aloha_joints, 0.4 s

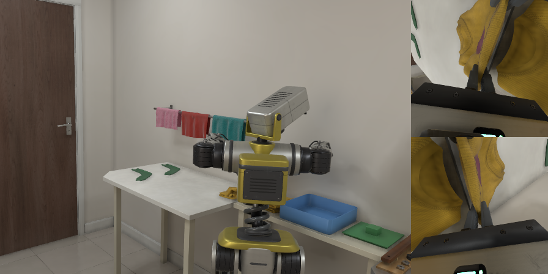R joints 88 19 -110 64 99 -32 -96, 638 -36 76, 44 43 -79, 50 61 61, 9. L joints 91 -1 -113 72 64 -87 38, 548 43 78, 44 43 -79, -49 -62 -61, 8. Torso joints 396. Base. Camera -1374 110 649, 98 8 -16, 8 -100 4
[1.581, -0.009, -1.968, 1.252, 1.115, -1.525, 0.659, 0.07, 1.541, 0.331, -1.926, 1.118, 1.727, -0.567, -1.674, 0.08, 0.396, 0.000, 0.000, 0.000]

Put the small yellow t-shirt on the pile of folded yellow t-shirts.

[1.625, -0.022, -1.909, 1.279, 1.166, -1.583, 0.641, 0.06, 1.615, 0.401, -1.927, 1.224, 1.712, -0.628, -1.630, 0.07, 0.396, 0.000, 0.000, 0.000]
